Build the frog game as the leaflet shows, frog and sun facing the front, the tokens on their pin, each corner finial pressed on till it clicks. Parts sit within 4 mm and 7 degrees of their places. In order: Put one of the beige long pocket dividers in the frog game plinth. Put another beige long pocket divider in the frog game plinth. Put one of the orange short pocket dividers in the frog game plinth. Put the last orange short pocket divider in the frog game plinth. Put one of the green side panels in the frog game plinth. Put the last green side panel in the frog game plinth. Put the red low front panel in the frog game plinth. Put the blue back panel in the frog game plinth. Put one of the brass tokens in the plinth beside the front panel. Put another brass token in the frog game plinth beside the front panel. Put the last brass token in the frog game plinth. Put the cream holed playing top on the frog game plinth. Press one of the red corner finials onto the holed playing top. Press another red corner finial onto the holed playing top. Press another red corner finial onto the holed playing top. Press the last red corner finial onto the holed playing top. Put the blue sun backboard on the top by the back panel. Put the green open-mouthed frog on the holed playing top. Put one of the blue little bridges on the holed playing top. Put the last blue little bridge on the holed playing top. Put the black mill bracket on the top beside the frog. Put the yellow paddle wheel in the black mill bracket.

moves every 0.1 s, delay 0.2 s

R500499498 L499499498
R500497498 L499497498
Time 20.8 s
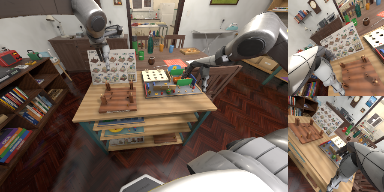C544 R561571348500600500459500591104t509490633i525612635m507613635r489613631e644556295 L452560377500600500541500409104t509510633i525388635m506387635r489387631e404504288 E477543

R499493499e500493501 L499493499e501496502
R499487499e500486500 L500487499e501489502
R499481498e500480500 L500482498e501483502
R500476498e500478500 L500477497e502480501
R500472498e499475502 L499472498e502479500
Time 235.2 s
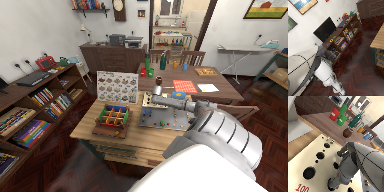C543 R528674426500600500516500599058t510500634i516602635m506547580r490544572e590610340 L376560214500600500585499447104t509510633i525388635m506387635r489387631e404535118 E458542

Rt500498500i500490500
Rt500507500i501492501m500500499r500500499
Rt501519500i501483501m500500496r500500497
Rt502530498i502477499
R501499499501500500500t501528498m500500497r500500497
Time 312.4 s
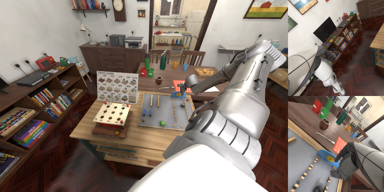C543 R593652427508600499509500600017t515527634i517574636m506547580r489544571e609539343 L375560215500600500585499447104t509510633i525388635m506387635r489387631e404535118 E458542

R536522505501501500500
R525522503
R514519501500501499500
R506514500
R501508500
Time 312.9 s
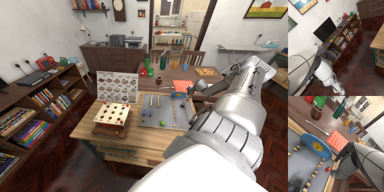C543 R613664430508600499510500599017t515527634i517574636m506547580r489544571e611552342 L375560215500600500585499447104t509510633i525388635m506387635r489387631e404535118 E458542

R500502498501500500500
hold
hold
hold
hold
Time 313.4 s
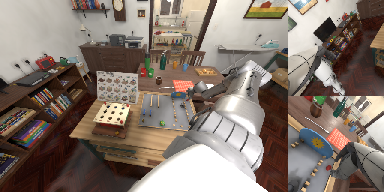C543 R614667430508600499510500599017t515527634i517574636m506547580r489544571e612557342 L375560215500600500585499447104t509510633i525388635m506387635r489387631e404535118 E458542

hold
R498498499
R498498499
hold
hold
R499506499
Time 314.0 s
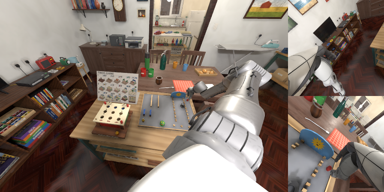C543 R614667430508600499510500599017t515527634i517574636m506547580r489544571e612556342 L375560215500600500585499447104t509510633i525388635m506387635r489387631e404535118 E458542

R499513499
R500514499
R500512499
R500508499
R499505498
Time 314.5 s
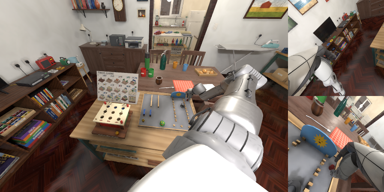C543 R613672430508600499510500599017t515527634i517574636m506547580r489544571e611561342 L375560215500600500585499447104t509510633i525388635m506387635r489387631e404535118 E458542

hold
hold
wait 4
R501499499
hold
hold
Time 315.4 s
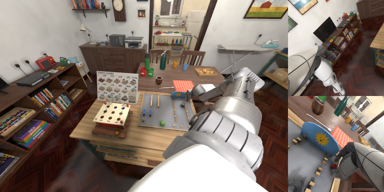C543 R613675430508600499510500599017t515527634i517574636m506547580r489544571e611564342 L375560215500600500585499447104t509510633i525388635m506387635r489387631e404535118 E458542

R500498498
hold
Rt501504500i500496500
Rt501506500i500495500
Ri500495500
Rt501505500i500495500
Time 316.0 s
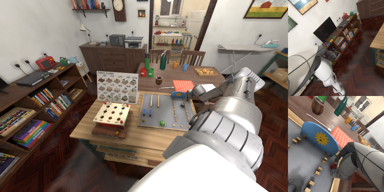C543 R614675430508600499510500599017t515528634i517574636m506547580r489544571e611564342 L375560215500600500585499447104t509510633i525388635m506387635r489387631e404535118 E458542

R500499499t501504500i500494500
Rt501504500i500494500
Rt500501500i500498500
Rt501514495i502486495m500500499r500500499
Rt503528488i505472487m500500496r500500497
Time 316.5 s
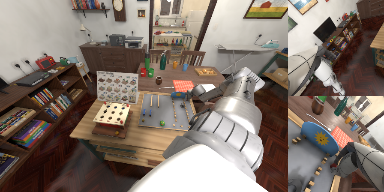C543 R614675430508600499510500599006t516535635i517566636m506547580r489544571e611564342 L375560215500600500585499447104t509510633i525388635m506387635r489387631e404535118 E458542

Rt505538481i508464480r500500497
Rt505537482i507465481m500500497r500500497
Rt504537482i506465481m500500497r500500497
Rt504537482m500500497r500500497
Rt504537482m500500497r500501497
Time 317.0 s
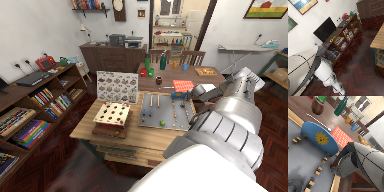C543 R614675430508600499510500599002t516537634i517564635m506547576r489544568e611564342 L375560215500600500585499447104t509510633i525388635m506387635r489387631e404535118 E458542

Rt505537482m500500497r500501497
Rr500496502
Rr500496502
Rr500497503
Rr500497503
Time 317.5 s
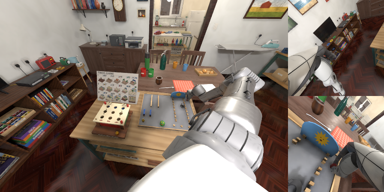C543 R614675430508600499510500599002t516537634i517564635m507547572r489543564e611564342 L375560215500600500585499447104t509510633i525388635m506387635r489387631e404535118 E458542

Rr500497503
Rr500497503
hold
hold
hold
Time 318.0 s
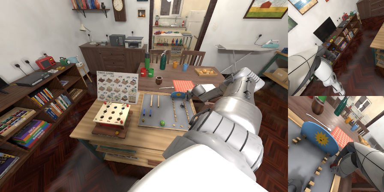C543 R614675430508600499510500599002t516537634i517564635m507547571r489537570e611564342 L375560215500600500585499447104t509510633i525388635m506387635r489387631e404535118 E458542

hold
R500495499
R500491499
R500485499
R500482498
R500485498
R500490499
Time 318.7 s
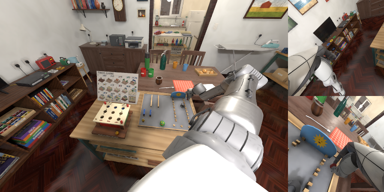C543 R613670430508600499510500599002t516537634i518564635m507547571r489537570e612561342 L375560215500600500585499447104t509510633i525388635m506387635r489387631e404535118 E458542

R500494499
R500497499
hold
hold
R497490498e497488502
R492482496
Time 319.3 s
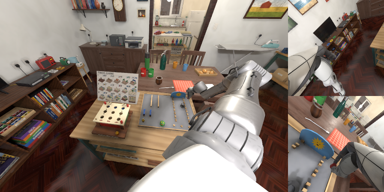C543 R614667430508600499510500599002t516537634i518564635m507547571r489537570e612556342 L375560215500600500585499447104t509510633i525388635m506387635r489387631e404535118 E458542

R481476492500499500500
R470475488500498500500
R460476485500497500500
R452478482500496500500
R448482481500495500500
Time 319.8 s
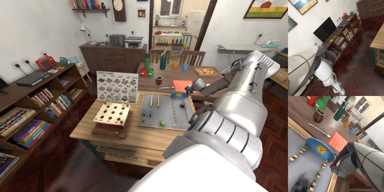C543 R606658427509600500509499600002t516537634i518564635m507547571r489537570e610545342 L375560215500600500585499447104t509510633i525388635m506387635r489387631e404535118 E458542

R447484481500495500500
R446486481500495500500
R446487480500495500500
R446489480500495500500
R446490480500495501500
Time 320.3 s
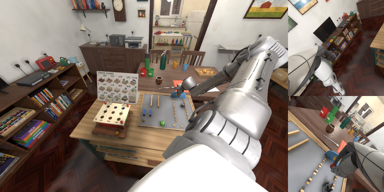C543 R578649418509600502500498600002t516537634i518564635m507547571r489537570e609535342 L375560215500600500585499447104t509510633i525388635m506387635r489387631e404535118 E458542

R446491480500494501500
R446492480500494500500
R446492480500494500500
R446493480500494500500e490520514
R445493480500494500500e485524517
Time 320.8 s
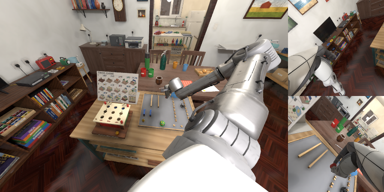C543 R548644407509600503490497599002t516537634i518564635m507547571r489537570e607539345 L376560215500600500585499447104t509510633i525388635m506387635r489387631e404535118 E458542

R445494479500494500500e484526518
R445495479501493501500
R445495479501493501500
R446496479500494500500
R446496479500494500500
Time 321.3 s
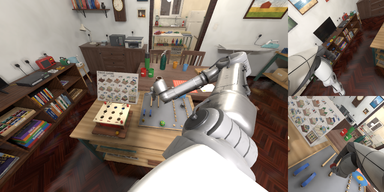C543 R518640396508600505479497598002t516537634i518564635m507547571r489537570e599553353 L376560215500600500585499447104t509510633i525388635m506387635r489387631e404535118 E458542

R446496479501494500500e463530519
R446497479501494500500e457526519
R446497479501494500500
R446497479500494501500
R446498479500494501500
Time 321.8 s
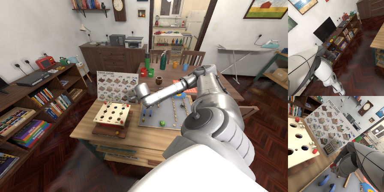C543 R488639384508599507468496595002t516537634i518564635m507547571r489537570e580570364 L376560214500600500585499447104t509510633i525388635m506387635r489387631e404535118 E458542

R446499478501494501500
R447499478501494500500e446518505
R447500478501494500500e445513503
R447500479500495501500e446512499
R449501479500496501500e448512496
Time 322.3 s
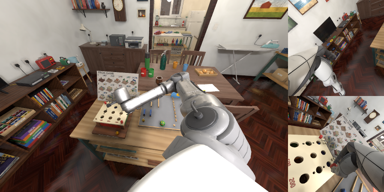C543 R458638372507599509457495590002t516537634i518564635m507547571r489537570e552583368 L376560214500600500585499447104t509510633i525388635m506387635r489387631e405535118 E458542

R452502480501496501500e451509494
R456503482501496501500
R462503484500497501500
R467504486500497501500
R472505489
